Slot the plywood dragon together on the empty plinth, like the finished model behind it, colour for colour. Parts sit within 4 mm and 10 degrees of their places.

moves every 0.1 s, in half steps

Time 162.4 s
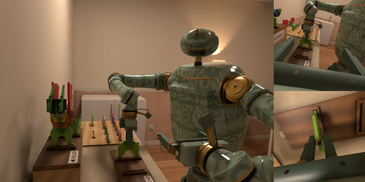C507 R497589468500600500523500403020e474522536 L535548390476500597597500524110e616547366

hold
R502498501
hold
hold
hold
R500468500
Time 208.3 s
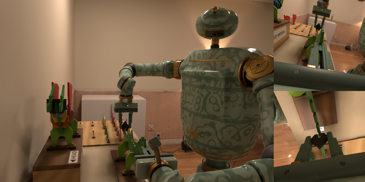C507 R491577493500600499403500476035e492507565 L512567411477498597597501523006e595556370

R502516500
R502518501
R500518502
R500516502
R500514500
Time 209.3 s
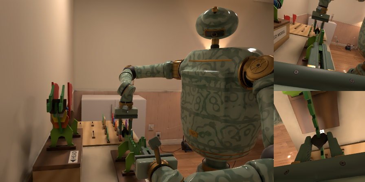C507 R491585493500600499403499476035e492511563 L512567411477498597597501523006e595556370

R500522500
R502514500
hold
hold
R502504501
R500500502500500500515
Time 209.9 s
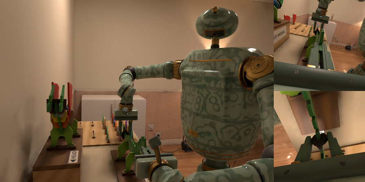C507 R491586493499600499403499476035e492512563 L512567411477498597597501523006e595556370

hold
hold
R502498500
hold
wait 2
R500468500
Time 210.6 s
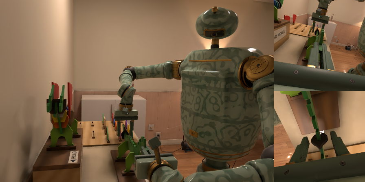C507 R491586493499600499403499476050e492512563 L512567411477498597597501523006e595556370

R499436504500502500500
R488430519500516500500
R476444539500530498500
R470462548500538498500
R471476550500540500506
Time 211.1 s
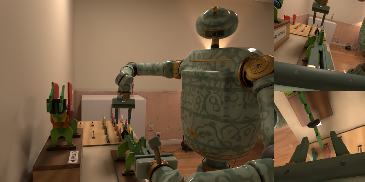C507 R487572500500600499400500494050e495505571 L512567411477498597597501523006e595556370

R473488550500540500500
R475496551502538500500
R479500550502538500500
R479502550500538500500
R481506552500538500500
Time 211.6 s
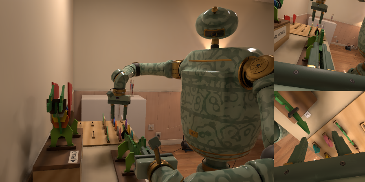C507 R481571513500600499405500530056e502505582 L512567411477498597597501523006e595556370

R484510553500538502500
R486514553500540502500
R488516554500540500500
R490518554500538500500
R493520555500538500500
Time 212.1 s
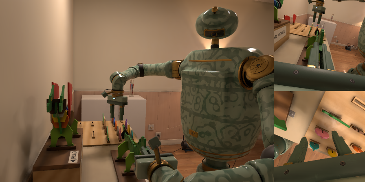C507 R477575527499600499421500561056e510506591 L512567411477498597597501523006e595556370

R493520555500538500500
R494520555502538500500
R496520554502538500500
R499522556500538500500
R499528558500538500500
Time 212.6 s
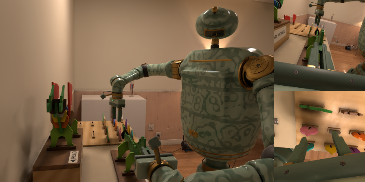C507 R475581541500600499447500585056e518506597 L512567411477498597597501523006e595556370

R501534557500540500500
R505544556500540502500
R505550554500536502500
R504538534500522500500
R501518512
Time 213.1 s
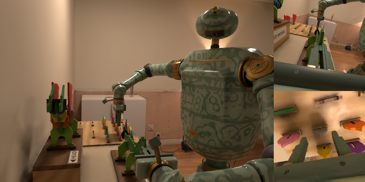C507 R476591555499600499476501597056e524507601 L512567411477498597597501523006e595556370

R500506500
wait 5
R500498500
hold
R500498500
hold
hold
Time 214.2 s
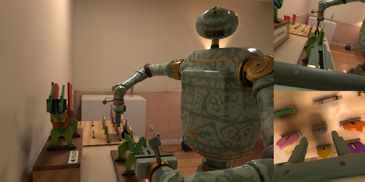C507 R476592555499600499476500597056e524507601 L512567411477498597597501523006e595556370

R502520500
R502540501
R502548501
R502544500
R502528500
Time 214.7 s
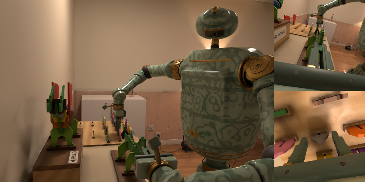C507 R476601555500600499476500597056e521509599 L512567411477498597597501523006e595556370

R500514500
hold
hold
hold
R500498500500500500460
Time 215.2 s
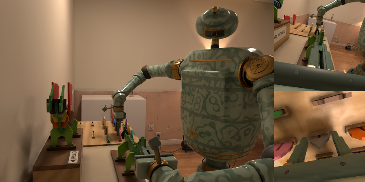C507 R476603555499600499476501597056e520510599 L512567411477498597597501523006e595556370

R500500500500500500460
R500500500500500500460
R502500500500500500490
R502500500500500500490
R502500500500500500490
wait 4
R500476500
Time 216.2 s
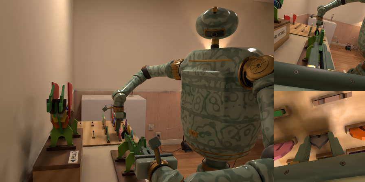C507 R476603555499600499476500597039e520510599 L512567411477498597597501523006e595556370

R499450496500498500500
R498426476500484500500
R497416451500470500500
R498420439500462500500
R499432436500462500500
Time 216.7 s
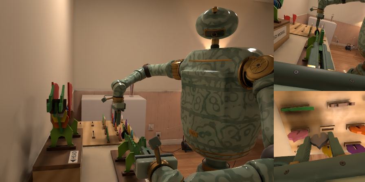C507 R476585546499600499459500591039e521507599 L512567411477498597597501523006e595556370

R500448438500462500500e468492479
R502460438500460498500
R506466439500460498500
R509472440500460500500
R509472440500462500500
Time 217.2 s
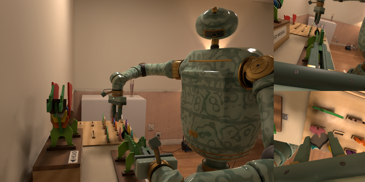C507 R477574530499600499430500571039e512506593 L512567411477498597597501523006e595557370

R510474440500462500500
R511474442500462500500
R513476443500462500500
R515478443500462500500
R517482442500460500500
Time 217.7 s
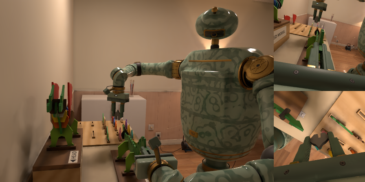C507 R480568515499600500409499543039e503504583 L512567411477498597597501523006e595557370

R519488442500460500500
R522494444500462498500e469490454
R524498445500462498500
R526500446498462500500
R528504446498462500500
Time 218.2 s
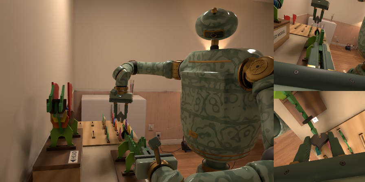C507 R485567500500600500400500508039e495502571 L512567411477498597597501523006e595557370

R528514446498462500500
R531528448500460500500
R530538452500464500500
R519538469500478500500
R508534490
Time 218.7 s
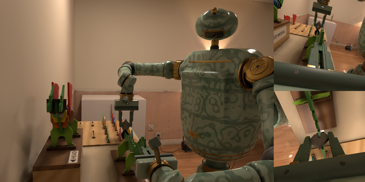C507 R492574487500600500403500477039e490506559 L512567411477498597597501523006e595557370

R502520500
R500506502498500500500
hold
hold
R502502500
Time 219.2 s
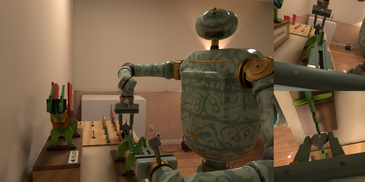C507 R492577487500600499403499476039e490507559 L512567411477498597597501523006e595557370

R504506499
R504518499501500498500
R502526501
R502524501500500500500
R502518501
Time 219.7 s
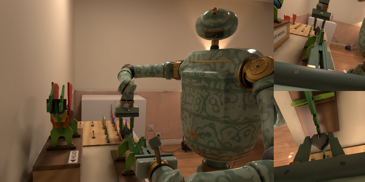C507 R493581487500600499403500476039e490509558 L512567411477498597597501523006e595557370

R500514500
R498514500
R498520500
R500526502
R502526501
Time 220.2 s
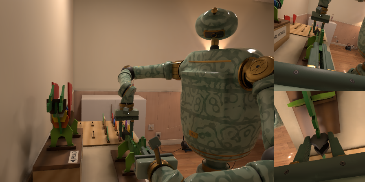C507 R492585487500600499403500476039e490512557 L512567411477498597597501523006e595557370

R502522501
R502516501
hold
hold
R500504502
R500500502500500500515
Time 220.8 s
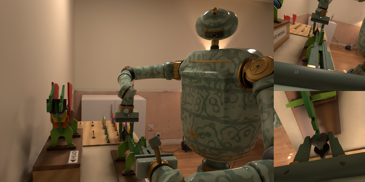C507 R493587487500600499403500476039e490513557 L512567411477498597597501523006e595557370

hold
hold
hold
hold
hold
R502474500
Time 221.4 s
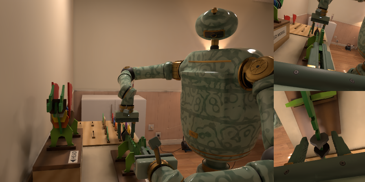C507 R493587487500600499403500476054e490513557 L512567411477498597597501523006e595557370

R500450502500502500500
R495442515500516500500
R491448531502530500500
R489460540500538500500
R491472539500540500506
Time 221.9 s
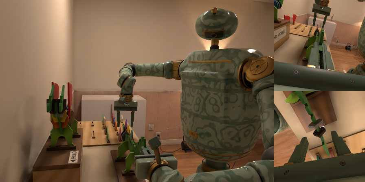C507 R491574493500600499400500498056e492507564 L512567411477498597597501523006e595557370

R491484539500540500500
R493492539500538500500
R496498542502538500500
R498500542502538500500
R499504541500538500500
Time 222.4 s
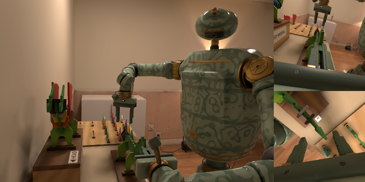C507 R489572504500600500406500533060e497507574 L512567411477498597597501523006e595557370

R502510543500538500500
R506516544500538500500
R506520544500540500500
R508524543500540500500
R510524543500538500500
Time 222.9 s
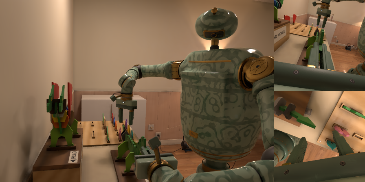C507 R491578515500600499423500564060e505509585 L512567411477498597597501523006e595557370

R513524544500538500500
R513524546500538500500
R515524546500538500500
R517524545500538500500
R519526547500538500500
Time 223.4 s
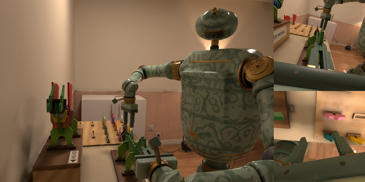C507 R494584527499600499450501587060e514510594 L512567411477498597597501523006e595557370

R521528546500538500500
R521528546500538500500
R519526545500536500500
R513520530500524500500
R507512511
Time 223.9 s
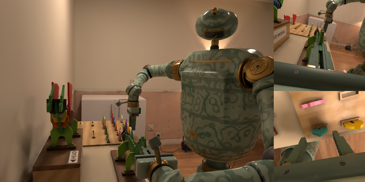C507 R499591537499600499477501597060e523509601 L512567411477498597597501523006e595557370

R500506500
hold
hold
hold
R502520500
R502544501502498501500
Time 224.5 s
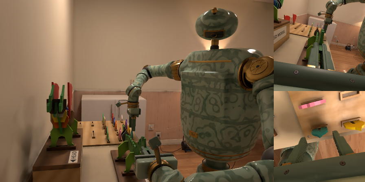C507 R499593537499600499476501597060e522509600 L512567411477498597597501523006e595557370

R502552501
R500544500
R500528500
R500514502
R500506502
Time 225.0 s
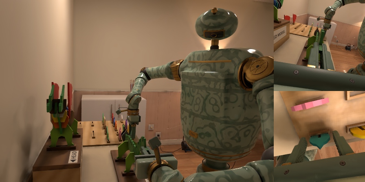C507 R499603537499600500476500597060e519513598 L512567411477498597597501523006e595557370

hold
hold
R500498500500500500460
R500498500500500500460
R500498500500500500460
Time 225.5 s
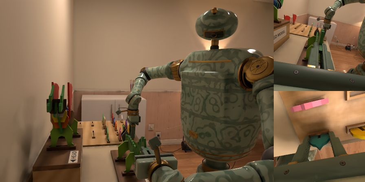C507 R498603537499600500476500597043e519513597 L512567411477498597597501523006e595557370

R502500500500500500490
R502500500500500500490
R502500501500500500490
hold
hold
R500500500
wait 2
R500476500
R499452496500498500500
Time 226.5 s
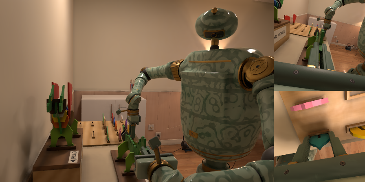C507 R499601537499600500476500597043e520512598 L512567411477498597597501523006e595557370

R493440479500484500500e496480499
R484436459500470500500
R480436449500462498500
R481436447500462498500
R481436447500462500500
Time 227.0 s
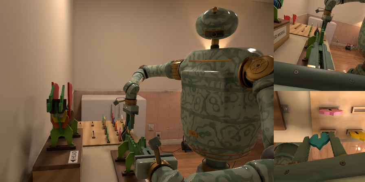C507 R495585527499600500452500588043e515509594 L512567411477498597597501523006e595557370

R484438448500462500500
R486442450500462500500
R488448449500460500500
R490458449500460500500
R490466451500462500500
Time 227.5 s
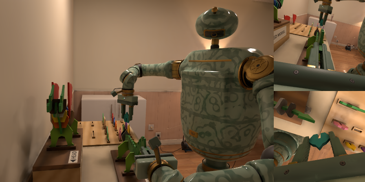C507 R491571514499600500424500565043e505507585 L512567411477498597597501523006e595557370

R493476452500462500500
R495484452500462500500
R499492453500462500500
R502498454500462498500
R502500454498462499500e476488460
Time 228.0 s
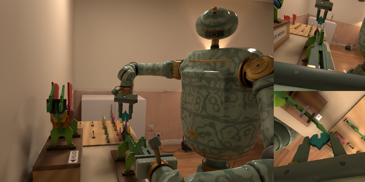C507 R490567501500600500406500535043e496505573 L512567411477498597597501523006e595557370

R503498454498462500500e477490456
R506498455498462500500
R508500455500462500500
R510506456500462500500
R512514456500460500500
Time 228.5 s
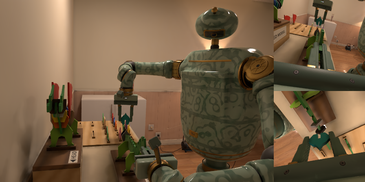C507 R492567489500600500400500501043e491504561 L512567411477498597597501523006e595557370

R513524458498460500500
R513530460498464500500
R510530475500478500500
R504526491
hold
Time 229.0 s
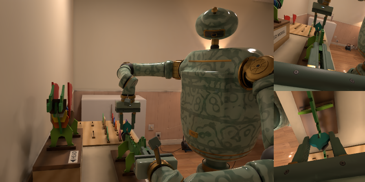C507 R494574481500600500403500476043e488507552 L512567411477498597597501523006e595557370

R500504502
hold
hold
R502502500498500500500
R501506498
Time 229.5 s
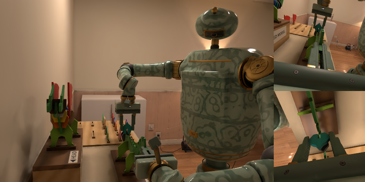C507 R494576481500600499403500476043e488507553 L512567411477498597597501523006e595557370

R501512498499498502500
R502518500
R502520501
R502520501
R502518501
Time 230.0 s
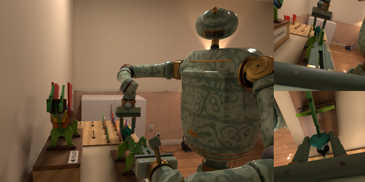C507 R494580481499600498403498475043e488509552 L512567411477498597597501523006e595557370

R502516501
R500514502
R500514502
R500518502
R500524502
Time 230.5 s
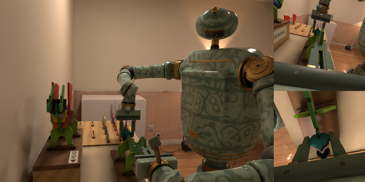C507 R494583481499600498403499475043e489511552 L512567411477498597597501523006e595557370

R502528501
R502528501
R500518502
hold
hold
R500504502
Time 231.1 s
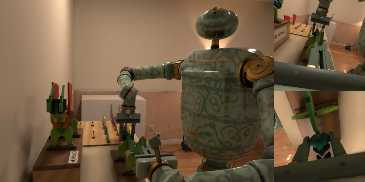C507 R494587481499600498403499475043e489513552 L512567411477498597597501523006e595557370

R500502502500502498515
hold
R500500502500500500500
hold
R502498500
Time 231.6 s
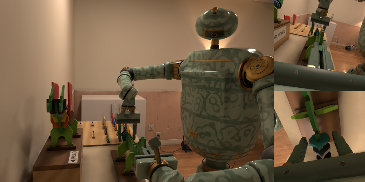C507 R494587481499600498403499476058e489514552 L512567411477498597597501523006e595557370

hold
hold
hold
R500470500
R497442507500502500500
R482434537500516500500
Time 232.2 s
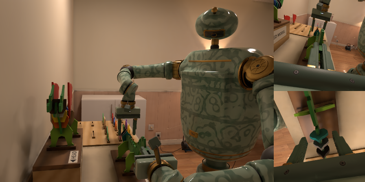C507 R494579482499600498403499477058e489510553 L512567411477498597597501523006e595557370

R468444571500530500500
R461458594500536500500
R461472598500538500508
R461486598500540500500
R463496597501540498500
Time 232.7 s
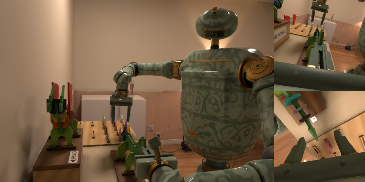C507 R483571507499600498401499511066e498505576 L512567411477498597597501523006e595557370

R466504599501540498500
R466508600502538500500
R468512600502538501500
R470514600500538502500
R473518601500540500500
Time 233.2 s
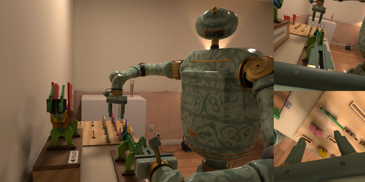C507 R475574533499600498411500545066e512505593 L512567411477498597597501523006e595557370

R475518603502540500500
R479518602502540500500
R481518601500538500500
R481518603500538500500
R481520603500538500500
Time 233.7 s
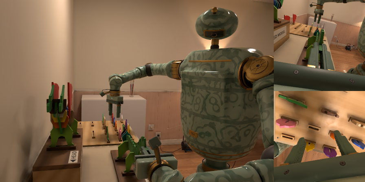C507 R469579560499600498433501574066e525505602 L512567411477498597597501523006e595557370

R481520603502538501500
R485518602502540501500
R488520604500540500500
R490524605500538500500
R490530605502538500500
